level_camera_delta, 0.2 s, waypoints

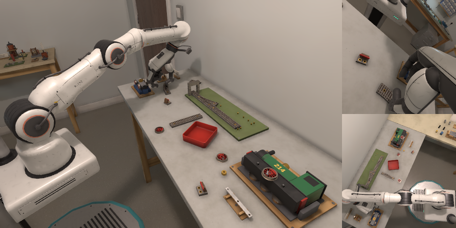R -93 497 1073, -3 99 10, -92 1 -40, 20, tips 24 37 154, 24 96 157, 9 62 105, -14 57 94, -30 56 85. Base. Camera 541, -5 54 84, 100 8 0

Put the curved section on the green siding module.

R510508527505524503501t500501500i501499500m500500499r500500500l500500498 B500500500
